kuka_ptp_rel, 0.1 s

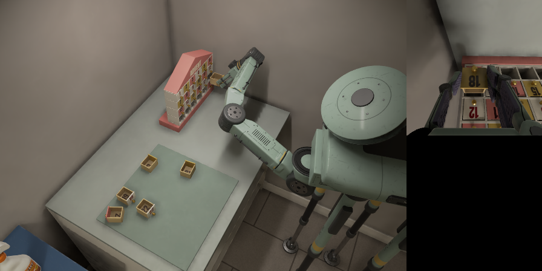R joints 17 107 87 81 -69 -92 -84, 660 -530 130, 59 -15 -79, 24 97 0, 49. Torso joints 555. Base. Camera 406 774 1255, 18 -62 -76, -97 -26 -1

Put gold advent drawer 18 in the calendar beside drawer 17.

PTP_REL {A1 0.26, A2 -0.22, A3 0.06, A4 -1.44, A5 0.25, A6 0.47, A7 1.11}
GRIP(39.9)
